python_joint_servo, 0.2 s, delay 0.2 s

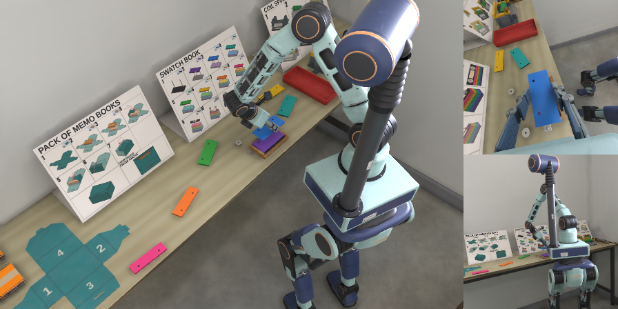R joints -23 37 23 119 -57 63 -22, 398 122 115, 21 -58 -79, -94 -34 0, 53. Torso joints 384. Base. Camera -588 758 1292, 59 -29 -76, -45 -89 -1
arm.servo_j([-0.406, 0.653, 0.404, 2.073, -0.995, 1.093, -0.377])
arm.gripper.move(0.053)
torso.move(0.384)
base.move(0.000, 0.000, 0.000)

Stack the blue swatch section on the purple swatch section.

arm.servo_j([-0.404, 0.663, 0.392, 2.075, -1.012, 1.080, -0.370])
arm.gripper.move(0.042)
